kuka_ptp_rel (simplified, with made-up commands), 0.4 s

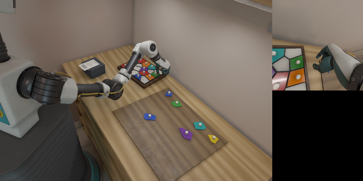R joints 58 20 65 -16 -93 49, 621 -492 76, 0 0 -100, 41 -91 0, 11, tips 15 28 125, 15 66 126, 6 44 74, -10 40 66, -22 39 60. Torso joints 233. Base. Camera -301 -638 772, 70 24 -68, 36 -93 4

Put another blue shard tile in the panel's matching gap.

PTP_REL {A1 -6.26, A2 7.93, A3 5.24, A4 2.52, A5 -7.74, A6 11.97}
